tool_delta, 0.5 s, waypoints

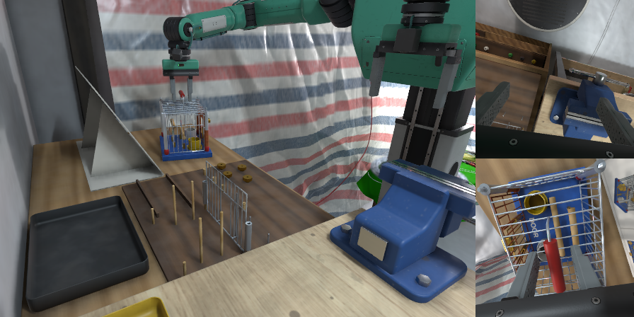R -180 209 1006, 0 100 -1, -96 0 -27, 40. L 313 104 568, 0 100 0, 59 0 -81, 110. Base. Camera 387, 1 39 92, 100 -2 0

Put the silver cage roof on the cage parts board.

R500500500500500500468 L500500500 B500500500
